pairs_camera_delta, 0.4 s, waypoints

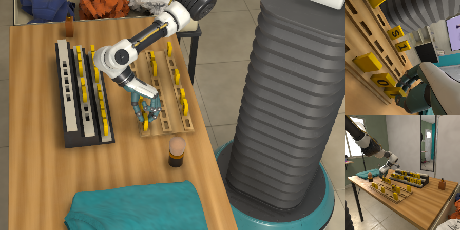R -82 7 1769, 2 94 33, 98 -8 17, 10, tips 15 34 124, 24 59 125, 7 59 126, -10 40 65, -22 39 59. Base. Camera 1322, 6 -70 -71

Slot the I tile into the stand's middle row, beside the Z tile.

position x=-1 y=+2 z=+2 rotation rx=+0.0 ry=-0.1 rz=+0.1 grip=-10 thumb thumb_x=+1 thumb_y=+8 thumb_z=-1 index index_x=-1 index_y=-4 index_z=-1 middle middle_x=-1 middle_y=-6 middle_z=-2 ring ring_x=+0 ring_y=+0 ring_z=+0 little little_x=+0 little_y=+0 little_z=+0 | base forward=+0 left=+0 turn_left=+0.0
